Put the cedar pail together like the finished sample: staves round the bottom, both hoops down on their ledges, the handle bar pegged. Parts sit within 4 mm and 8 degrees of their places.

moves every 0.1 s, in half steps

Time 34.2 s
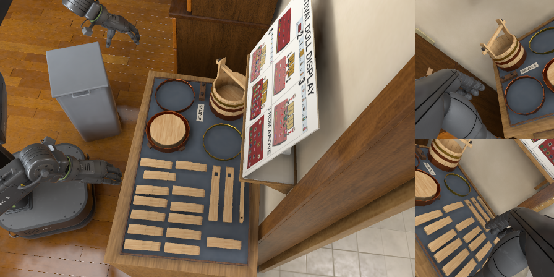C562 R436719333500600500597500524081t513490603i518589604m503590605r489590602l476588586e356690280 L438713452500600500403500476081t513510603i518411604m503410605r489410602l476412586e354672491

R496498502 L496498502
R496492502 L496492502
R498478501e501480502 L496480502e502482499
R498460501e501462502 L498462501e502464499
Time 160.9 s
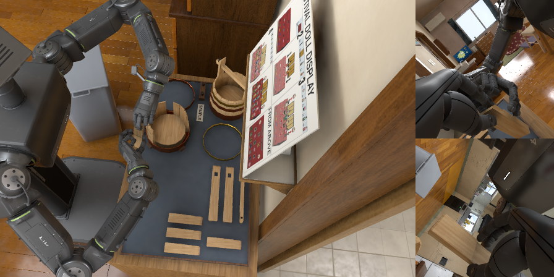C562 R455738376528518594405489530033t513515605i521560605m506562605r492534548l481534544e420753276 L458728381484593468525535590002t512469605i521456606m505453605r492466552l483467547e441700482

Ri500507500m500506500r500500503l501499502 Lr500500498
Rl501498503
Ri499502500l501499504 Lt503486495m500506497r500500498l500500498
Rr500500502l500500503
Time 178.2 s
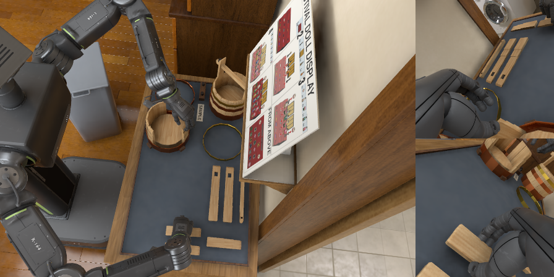C562 R491784311504600502504498600027t513519604i520558605m505558605r492534552l482533547e422732265 L491754396501600494418504558021t512477604i520444605m505444605r492466552l482467548e441687478

R462446563523464462500 L473452455480574496500l500500502
R457450575529458454500i500493499m500495499r500500498l500500498e462506479 L475452454479576497500r500500502
R453452581533454450500e467508483 L474454453479576497500
R453454584534452447500 L474454453479576497500
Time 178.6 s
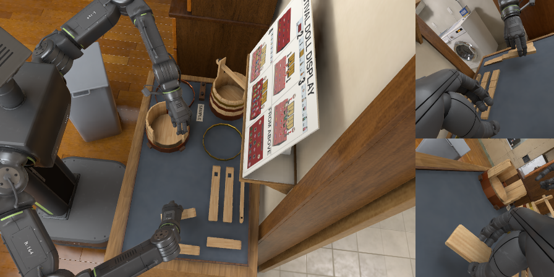C562 R486776323525595519480486597027t513519604i520557606m505558605r492534550l482533545e416733261 L487746388497599484449513585021t512477604i520444605m505444605r492467555l482467550e441690479

R455454585534450447500t500512497r500501498l500501499 L474456453479578497500
R455454585534450447500 L474456453477578498500
R455456585534450447500 L474456453477578498500
R455456585534450447500 L471456452477578498500
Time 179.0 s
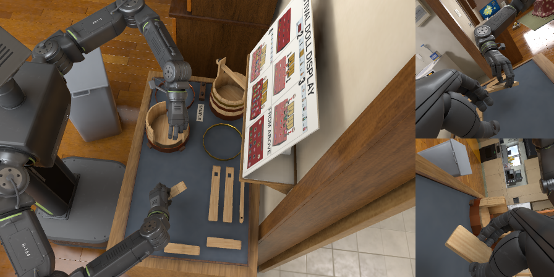C562 R479768338543578545449480583026t512519604i520557606m506558605r492535548l482534544e412736261 L483739380490596475490524597021t512477604i520444605m505444605r492467555l482467550e447700476

R457456584534450447500 L471458452479576497500e547536437
R457456584534452447500t502512498r500501499l500501499 L471466452480572496500e547528428
R458458586534452447500 L472488453483562497500e542524428
R461460580533454450500 L471510456486550498500
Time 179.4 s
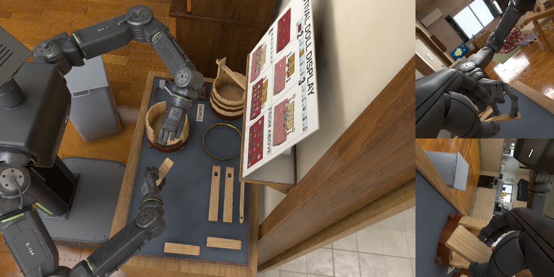C562 R472760352546553571423486562027t512519604i520557606m506558605r492535547l482535543e413743264 L478733372480594471530534589021t512477604i520444605m505444605r492467555l482467550e454705465

R473470558525466465500 L479516470491532500500
hold
R493492513 L493504495
R496496504501498497500
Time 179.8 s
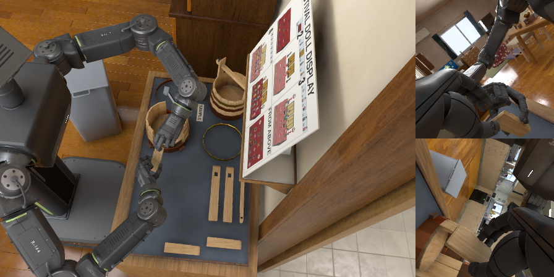C562 R469756360542538582413492548027t512519604i520557606m506558605r492536547l482535543e415747268 L475735368476592471542537583021t512477604i520444605m505444605r492467555l482467550e457708460

hold
hold
L496508500498500496500
L492518497499500494500
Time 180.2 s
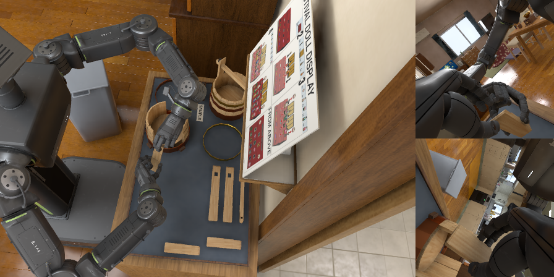C562 R469756360542538582413493548027t512519604i520557606m506558605r492536547l482535543e415747268 L475736368476592470542537583021t512477604i520444605m505444605r492467555l482467550e457708460

L489526496499500494500
L488528495499500494500t500498500i500503500m500502500
L491522496t500495500i500505500m500505500
L493514499i500506500
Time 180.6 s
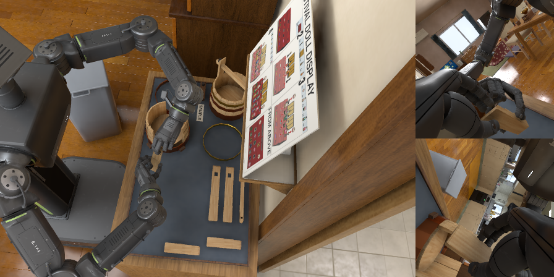C562 R469756360542538582413493548027t512519604i520557606m506558605r492536547l482535543e415747268 L474740367479593470543536582017t512476604i520447606m505446605r492467555l482467550e456710460

L496506500t500496500i500506500m500505500
Lt500496500i500506500m500505500
Lt500496500i500506500m500505500
Lt500496500i500506499m500505500
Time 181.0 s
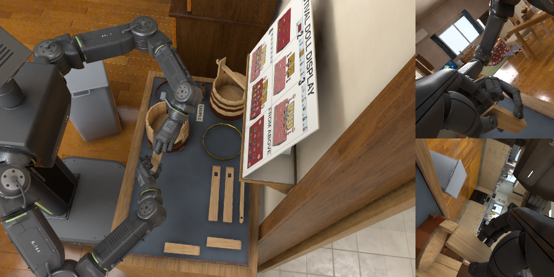C562 R469756360542538582413493548026t512519604i520557606m506558605r492536547l482535543e415747268 L474741367479593470543536582006t513471605i520453606m505452605r492467555l482467550e456711461

Lt500501500i500502499m500505500
Rt502509498i499495498m500496499 Lt500497499i499503499m500501499
Rt501503500i500498500m500499500 Lt501491498i499504499m500501499r500500499l500500499
Rt500499500i500501500m500501500 Lt501486496i499506498m499502498r500500498l500500498
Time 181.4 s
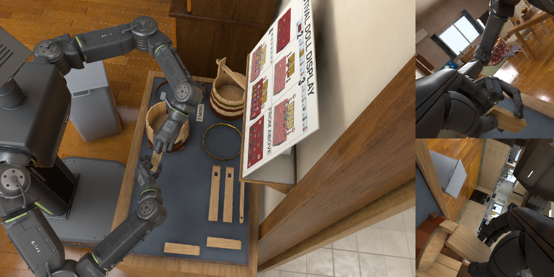C562 R469756360542538582413493548027t513518604i520558606m506559606r492536547l482535543e415747268 L474741367479593470543536582004t512471605i520455606m506454605r492467555l482467550e456711461

Rt500499500i500501500m500501500 Lt501486495i498507497m499505497r500500497l501500498
Rt500498500i500502500m500502500 Li498509497m499506497l501500498
Rt500498500i500502500m500503500 Lr500500498l501500498
Rt500495500i500507500m500505500r500500501l500499501 Lt502487496r500500498
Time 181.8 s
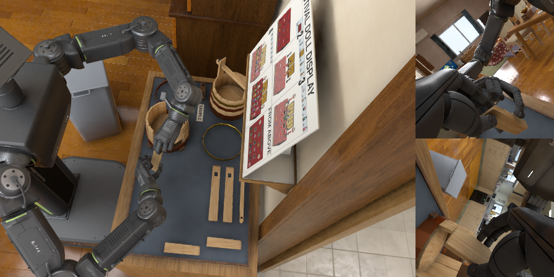C562 R469756360542538582413493548032t512516605i521560606m506561606r492536547l482535543e415747268 L474741367479593470543536582002t512470604i521456606m505454605r492467552l483467547e456711461

Rt500494500i500508500m500506500r500498503 Lr500500498l500500498
Rt500496500i499506500r500499505l500498504
Rt500499500i499502500l500499503 Li498507497r500500498l500500498
Rr500500502l501498503
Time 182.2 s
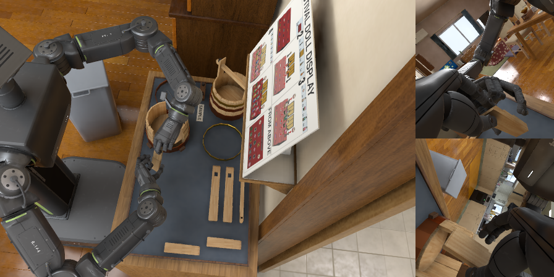C562 R469756360542538582413493548043t512511605i520567606m506567606r492534551l481533546e415747268 L474741367479593470543536582002t512470605i521456606m505454605r492467550l482467545e456711461

Rr500500502l501500504
R497498495
R492490466497504504500r500500502e482480478 Lt503486495r500499499l500499499
R490482436495510507500l500500501e467466461 L499500503502496499500
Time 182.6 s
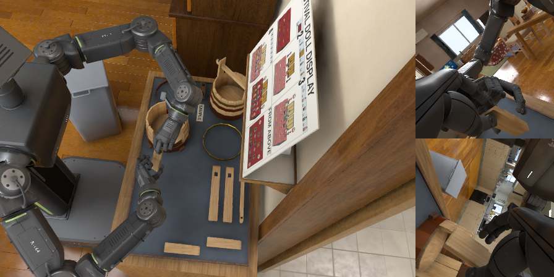C562 R469755359542538582413492548043t512512605i520567606m506567606r492534554l482533550e415746267 L474741367479593470543536582002t512470605i521456606m505454605r492467549l482467544e456711461

R510484417490522516500r500500502e465458457 L504502513508476498500
R535494413485532523500t500501500i500499500e477460467 L509506527517454498500
R564506417480542532500e495464480 L514508538522436500500r500499499l500499499
R581516420476548537500e508468489 L517508543522426500500
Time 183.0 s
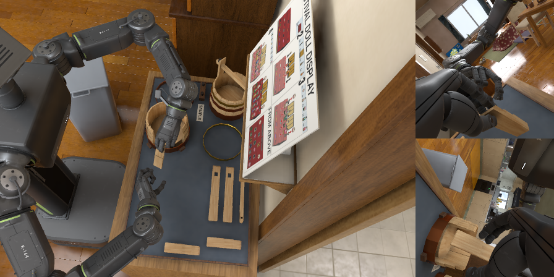C562 R474754344549550572423487562042t512512605i520567606m506567606r492534555l482533550e410739261 L475742370486595474525529592002t512470604i521456606m505454605r492466548l482466543e453707466

R590520420475550539500e519470497 L520508544522424500500
R592522420475552539500e529472504 L519506542524424499500
R594522420475552539500 L519506542524424499500t504487495i497508497r499499500
R594522420472554538500 L521506541524424499500e467396501
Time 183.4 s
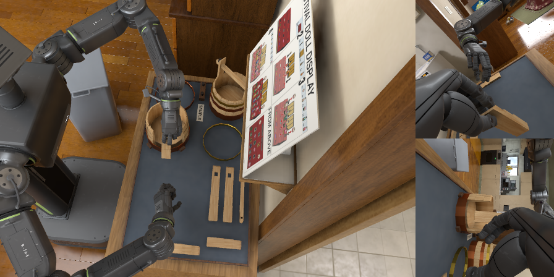C562 R489759330552570549447482583042t512512605i520566606m506567606r492534556l482533550e413735261 L479744377495599484483515597002t512470604i521456606m505454605r492465547l482465543e447694473

R597522420472554538500 L521508541524424499500
R597522420472554538500 L521510541522428500500e477414480
R598522420473554540500 L520516544520440499500e487458491
R598524422472552538500 L522522545515454499500e496498504
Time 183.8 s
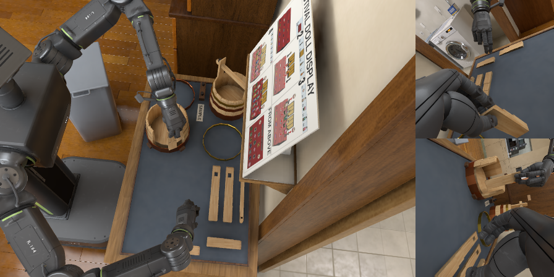C562 R505763316545587522478487597042t512512605i520566606m506567606r492534556l482533550e422731265 L483746384500600495446504584002t513470604i521456606m505454605r491464547l482465543e443680472

R590532430475548535500 L521530547511470499500e500526518
R577546439477542529500 L521534546
R556570456482530522500 L512528534502492499500
R533584472487520513500
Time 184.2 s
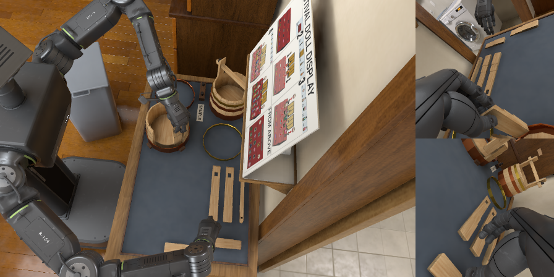C562 R518771304530595502503497600042t512512605i520566606m506567606r492534556l482533550e433728274 L487751392500600500435500576002t513470604i521456606m505454605r491464547l482465543e442684475

R516570487
R504542496
hold
hold
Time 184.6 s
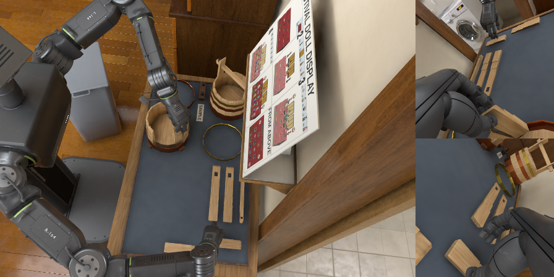C562 R520780302528596498508500600042t512512605i520566606m506567606r492534556l482533550e436731278 L487752393501600500435501576002t513470604i521456606m505454605r491464547l482465543e442685476

R496500502500500500500
hold
R498500501 L501500502498498501500
R497504499 L503502505496494500500
R498510501 L504506507495490498500
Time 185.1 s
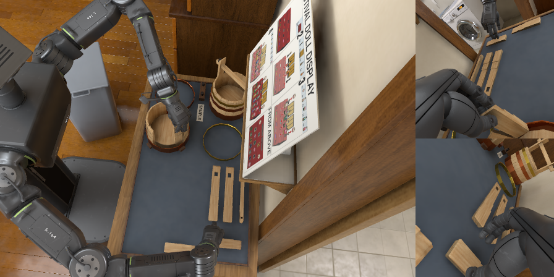C562 R520781302528596498508500600042t512512605i520566606m506567606r492534556l482533550e436731278 L487752393500600499434501575002t513470604i521456606m505454605r491464547l482465543e442685476

R498512501 L504508509493488499500
R496512502 L504508509493488499500
R496512500 L505510506
R496512500 L503512505497494499500
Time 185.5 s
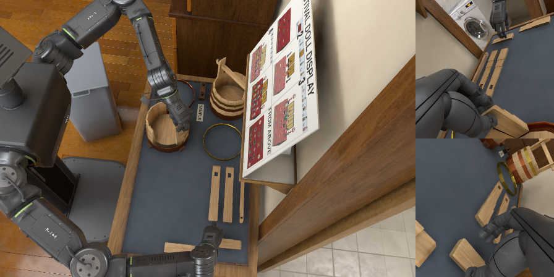C562 R520783302528596498508500600042t512512605i520566606m506567606r492534556l482533550e436732278 L488754394501600495430504571002t513470604i521456606m505454605r491464547l482465543e441687477

R497514499 L502512504
R497510499 L499512503
L498514501t502487496i497509496
L498514501
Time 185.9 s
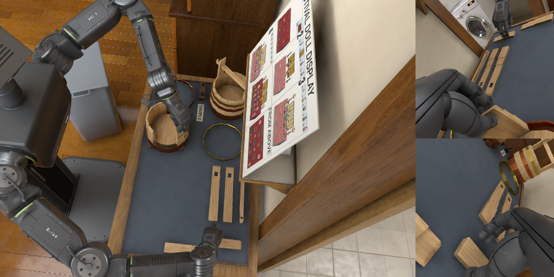C562 R520785302528596498508500600042t512512605i520566606m506567606r492534556l482533550e436733279 L489756394501600495429504570002t512470604i520456606m505454605r491464547l482465543e442688477

L498514501
L498510501
hold
hold
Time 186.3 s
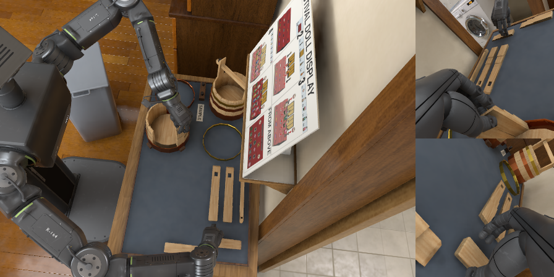C562 R520785302528596498508500600042t512512605i520566606m506567606r492534556l482533550e436733279 L489758394501600495429504570002t512470604i520456605m505454605r491464547l482465543e442690477

hold
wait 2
R498506501500498500500 L497510499497500499500
R498514501 L497520499
R498520501 L497530499
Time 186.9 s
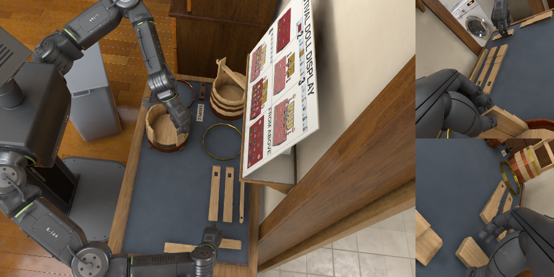C562 R520786302528596498507500600042t512512605i520566606m506567606r492534556l482533550e436733279 L489760394501600494429505570002t512470604i520456605m505454605r491464547l482465543e443691478

R498520501501498502500t500503500i500496500m500496500 L498530501t502490497i499506498m500504498
R498514501t500508500i500494500m500491500 L498522501t501496499i500502499m500501499
R498508501t500510500i500494500 L498512501t500501500i500499500m500499500
Rt500504500i500493500m500494500 L498506501t500501500m500499500
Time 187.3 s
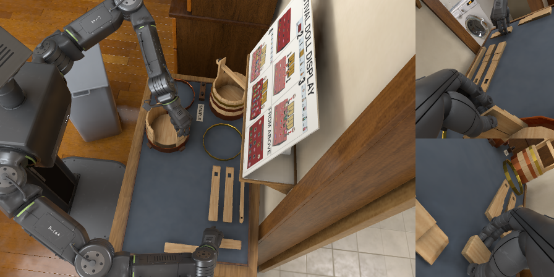C562 R520789302527596499506500600030t512518605i520561606m506560606r492534556l482533550e437734281 L489764394502600494429505570004t512471605i521455606m505453605r491464547l482465543e444693477

Ri500497499m499498499 Lt500502500i500498500m500498500
Rt501505499i500497499m499495498r500500499l500500499 Lt500502500i500498500m500498500
Rt501511497i500496498m499494497r500500497l500500498 L497496499t500505500i499493500m500494500r500500501l500500501
Rt501513497i500495499m500494498l501500498 L496476497499504498500t501506500i499490500m500493500r500501504e496482497
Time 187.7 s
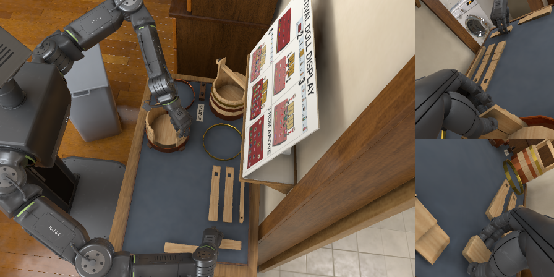C562 R520789302527596499506500600028t513518605i520558605m505559605r492534554l482533549e437734281 L489764394502600494429505570011t512474605i520452606m505450605r491464547l482465543e444694477

R496494502t501513497i500494499m500494498l501500498 L494454492496508497500t501503500m500494500r500501503l500502504e490472503
R491478504501498497500r500500498l501500498 L487448484488520495500i500496500r500501505l500501503e487482509
R484462508501494493500r499500498l500500498 L480452474481534494500r500501504l501501504e489508514
R464456518504484487500i499495499r499500498l500500498e462492450 L473464464474548493500r500501504l501501503e496524518
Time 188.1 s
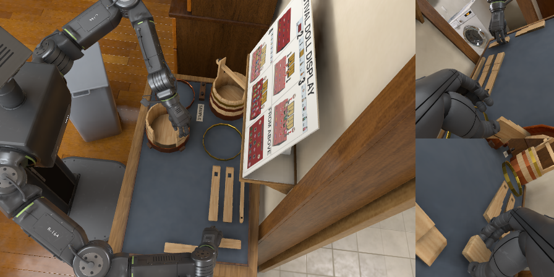C562 R520787302528596499505499600027t513519604i520558605m505559605r492534551l483533547e436734279 L488757392503599489436511576020t512477605i519444606m505444605r491466553l482466547e442691479

R441458529507474479500e441498436 L470474457469558491500r500500502
R414466543512462470500r500500498l500500498e423508427 L469480451465562488500
R396472552513454462500 L470480448464564487500r500500501l500500501
R385474557513450460500 L468480449464564487500l500500501
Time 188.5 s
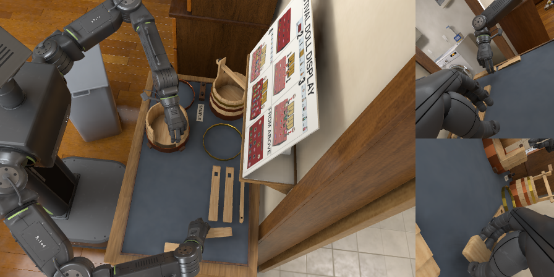C562 R509780309542590509487496599027t513519604i520558605m505559605r492534549l482533545e424734267 L483753383501596471466528590020t512477605i520444606m505444605r491466555l482467549e442700481

R382476559515446459500r500501498l500501499 L469480451462564487500
R383478561515446459500 L469480451462566487500
R385478560517446458500 L468482449463566489500
R386480559516446456500e430500468 L468482449463566489500
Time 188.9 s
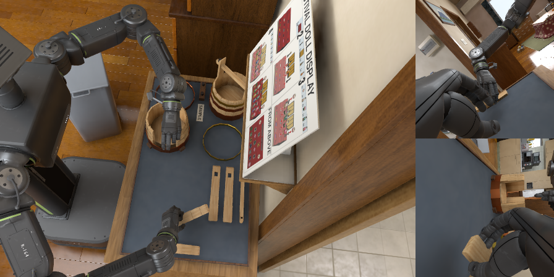C562 R490776319556577531457495590027t513519604i520558605m505559605r492535548l482534544e409736259 L478750374494588454502546589020t512477605i520444606m505444605r491466556l482467550e445717478

R386480559516446456500 L469482446463566489500
R386480559514446457500 L469484446463564489500e534578420
R387480561515446459500 L468490445465560488500e530576413
R389478560515446459500 L467506443470552490500e524576410
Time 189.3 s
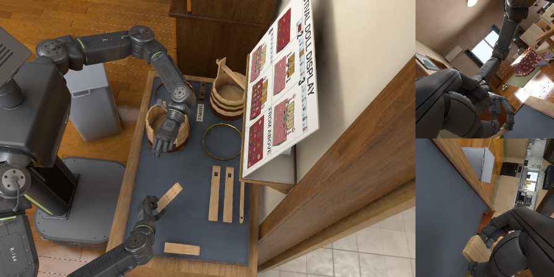C562 R472773329560559554432503573027t513519604i520558605m505559605r492535548l482534544e399735255 L472747365479579442535561571020t512477605i520444606m505444605r491466556l482467550e450730467

R394480557515448459500 L469520442477540494500
R424484540512462470500 L476520456485526496500
R456492524
hold
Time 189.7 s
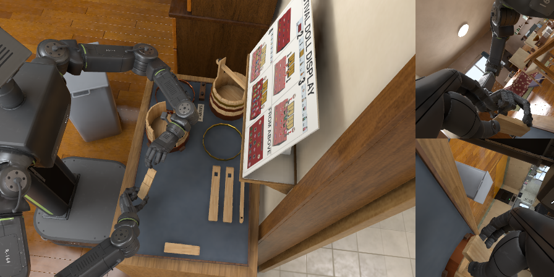C562 R458769337556544570419512557027t513519604i520558605m505559605r492535548l482534544e394734253 L468749357470573438549567556020t512477605i520444606m505444605r491466556l482467550e453738456

hold
hold
hold
L496506493503500501500
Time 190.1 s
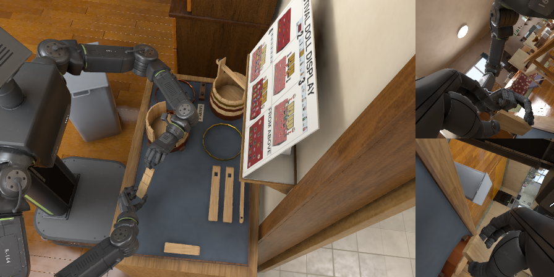C562 R458769337555544571418512556027t513519604i520558605m505559605r492535548l482534544e394735253 L468750357470573438549567556020t512477605i520444606m505444605r491466556l482467550e453738455

L493514486505500502500
L491520478505502502500
L491520478505502502500t500496500i500504500m500503500
L491514482t500494500i500506500m500505500
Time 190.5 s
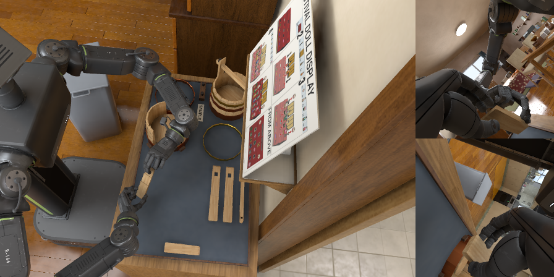C562 R458769337555544571418512556027t513519604i520558605m505559605r492535548l482534544e394735253 L467753353469574441549566557017t513475605i520446606m505446605r491466556l482467550e454739452

Rt500513497m500494499r500501499l500501499 L495508489i500506500
L496504497t500495500i500507500m500505500
Lt500495500i500507500m500505500
Lt500495500i500507499m500505500
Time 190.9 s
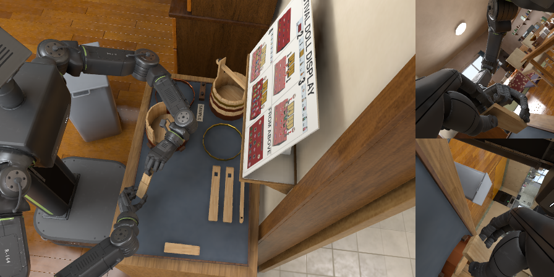C562 R458769337555544571418512556027t512519604i520558605m506559606r492536547l481535543e394735253 L467754352469575441549566558005t513470605i520454606m505452605r491466556l482467550e454740451

Lt500499500i500503499m500505500
Lm500505500
Rt500509498i499496499m500495498 Lt501492498i499504499m500501499
Rt500503500i500498500m500498500 Lt501487496i499506498m500502498r500500498l500500499
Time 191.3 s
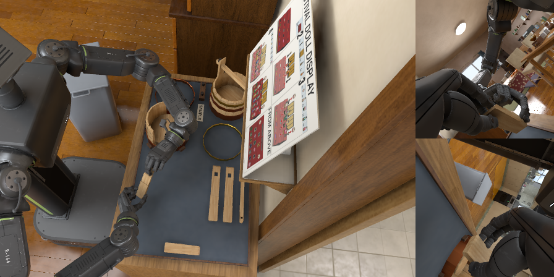C562 R458770337555544571418512556027t512519604i520558605m506559606r492536547l481535543e394735253 L467754352469575441549566558004t513471605i520455606m505454606r491466556l482467550e454740451

Rt500499500i500501500m500501500 Lt502482494i498508497m500504497l501500498
R498498501t500499500i500501500m500501500 Lt501484495m500505497r500500497
Rt500499500i500502500m500502500 Lt501485495l501499498
Rt500498500i500503500m500503500 Lr500500498l501500498
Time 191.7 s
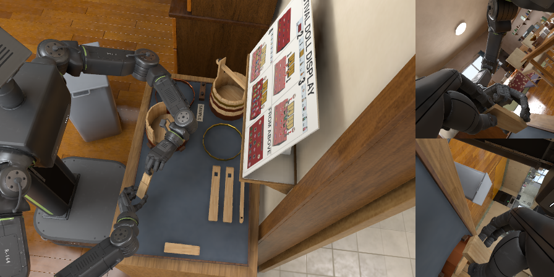C562 R458769337555544571418512556031t512517605i520560606m506561606r492536547l481535543e394735253 L467754352469575441549566558002t512469605i520455606m506453605r491466553l483467547e454740451

Rt500495500i500506500m500506500r500500501l500500501 Lm499506497r500500498l500500498
Rt500495500i500506500r500498503
Rr500499505l501498504 Lt503486495r500500498l500500498
Rt501498500r500499503l501497504
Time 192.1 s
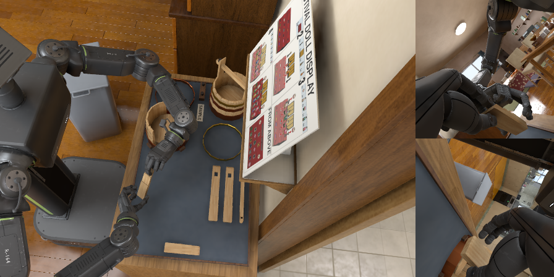C562 R458769337555544571418512556042t512512605i520567606m506567606r492534551l482534545e394735253 L467754352469575441549566558002t512469605i520455606m505453605r492467550l482467545e454740451

Rm499500499r500500502l501499504 Lr500500498l500499498
Rr500500502l500500503
hold
Rr500500502 Lr500499499l500499499
R496496497r500500502l500500501
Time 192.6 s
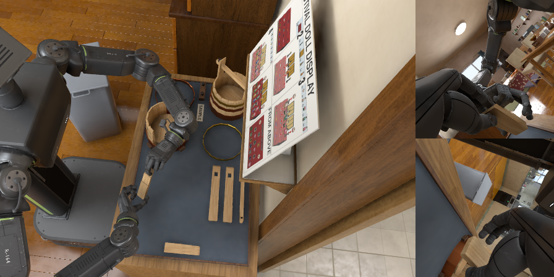C562 R458769337555544571418512556042t513512605i520567606m505566605r492534553l482533549e394735253 L467754352469575441549566558002t512469605i520455606m505453605r492466549l482466543e454740451

R489484474498504505500
R482474446495512512500r500500502 L498498505503496501500
R497472432492526524500 L503492523515480499500r500499499
R521480429488538535500t500502500i500498500m500498500 L507484546530462498500
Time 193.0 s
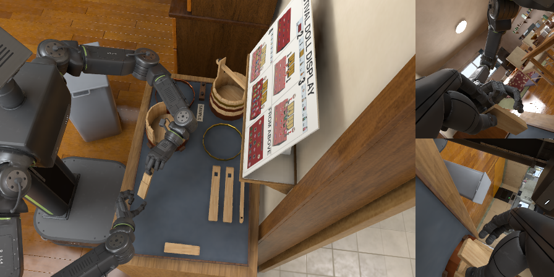C562 R457767330556548567421509560042t513512605i520567606m505566605r492534555l482533550e389728250 L467754353470576442547564561002t512469605i520455606m505453605r492465548l482465543e453739453

R547488437484548544500t500504500 L510480564542450499500e487418594
R564494439482554549500t500502500i500498500 L513478572547442499500
R573498441481558552500t500504500i500498500m500498500r500500499 L514478573549440500500
R576500442480560555500t499500500i500499500m501500500r500499500 L513476572548440498500
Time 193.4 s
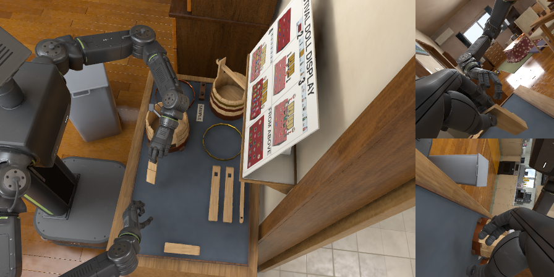C562 R466766319557569545440497580037t513515605i520565606m505564605r492534556l482533550e391726250 L470751364487589457524545586002t512469605i520455606m505453605r492465547l482465543e451724468

R578500441480560555500t500499500r500499500 L513476572548440498500
R578500441480560555500m500501500r500500501 L515478571547440499500
R580500440480560555500e569506522 L517480570547440499500
R581502442479558553500r500501500e575502525 L518484567543444501500
